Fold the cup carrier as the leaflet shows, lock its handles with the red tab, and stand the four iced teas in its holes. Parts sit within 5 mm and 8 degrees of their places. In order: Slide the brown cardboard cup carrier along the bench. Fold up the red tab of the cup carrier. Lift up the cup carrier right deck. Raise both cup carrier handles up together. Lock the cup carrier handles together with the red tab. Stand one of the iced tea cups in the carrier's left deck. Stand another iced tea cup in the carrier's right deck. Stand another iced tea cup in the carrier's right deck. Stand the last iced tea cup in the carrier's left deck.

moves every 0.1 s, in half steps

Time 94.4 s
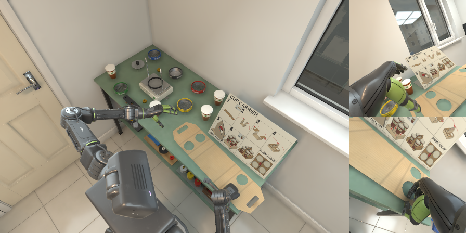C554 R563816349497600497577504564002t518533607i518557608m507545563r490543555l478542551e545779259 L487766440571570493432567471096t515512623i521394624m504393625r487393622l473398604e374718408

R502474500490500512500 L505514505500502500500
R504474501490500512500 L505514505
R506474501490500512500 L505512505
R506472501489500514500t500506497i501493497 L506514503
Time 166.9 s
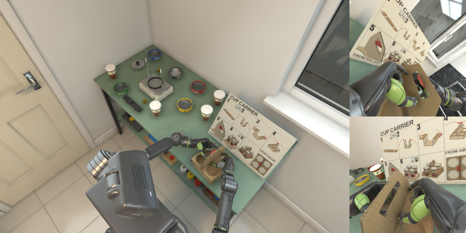C554 R554800395452562562579500562047t514505624i515590625m506543574r490540566l479539560e536784277 L547791399562510422422500438047t515495624i515410626m506457574r490460566l479461560e434784380

hold
Ll500501500
Lt501500500
Rt505501501i501500501 Li501500499
L504500489500502500500
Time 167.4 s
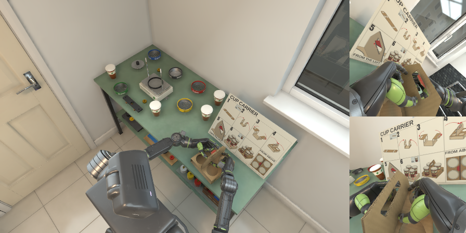C554 R554800395452562562579500561047t514505624i515590626m506543574r490540566l479539560e536784277 L547791399562510422422500438047t515495624i515410625m506457574r490460566l479462560e434784380

R491498503t506501501i501499501 L502500490l500499500
R494498499i501500500 L499498494i500501500
R499498496 L496496501
R503494492t505500500i501499499 L491490506
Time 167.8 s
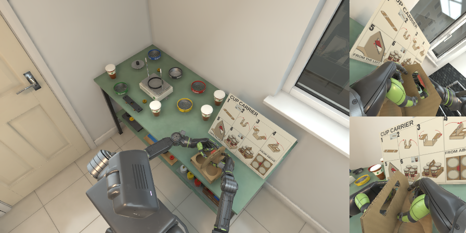C554 R554800394451562562579500562046t519505625i516590626m506543574r490540566l479539560e536784277 L546791399561510421421500439047t515495624i515410625m506457574r490460566l479461560e434784380

R509488485i499499499 L485482516t500501500
R512480480t497499500 L482476523506498501500
R517468475503500496500t496499500 L480468531514498502500
R524456466505500493500t496499499 L477462538524498504500
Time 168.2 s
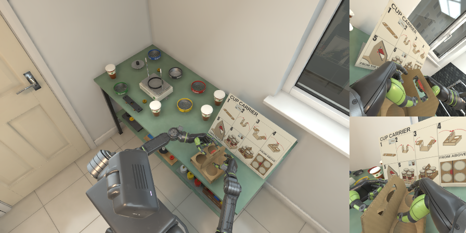C554 R558795390453562563579498561047t517504625i515589625m506543574r490540566l479539560e539783273 L542785405562516423422503438047t515496624i515411625m506457574r490460566l479461560e431783384

R532442457506500489500 L476458544530498503500
R537434454509500485500 L477456547534496504500
R537432452509500483500t499500500 L477458547535496506500
R532438455509498483500 L480462541533498506500
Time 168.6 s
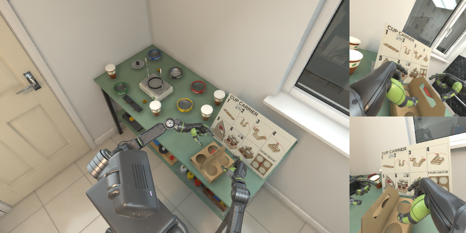C554 R566781380460563567578485561047t515504624i515589625m506543574r490540566l479539560e544780264 L537777416563538432423516438047t515496624i515411625m506457574r490460566l479461560e425777393

R524452466508498487500 L484470532526498505500
R516468479505500493500 L489480518516498503500e488482520
L495490507
R501496496
